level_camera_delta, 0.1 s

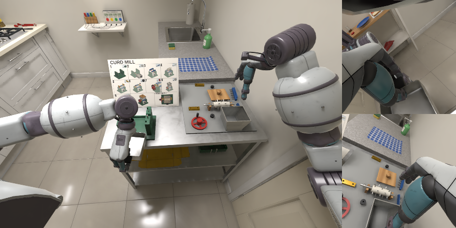R 317 381 509, 0 100 0, 16 0 99, 119, tips 21 -14 152, 30 130 154, 6 130 155. L -202 593 259, -1 100 1, 10 -1 99, 27, tips 22 -33 153, 29 -80 154, 6 -80 154. Base. Camera 1546, 0 75 66, 100 0 0

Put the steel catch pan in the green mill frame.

R500500500 L500499505500500500485t504464487i500523492m500510496
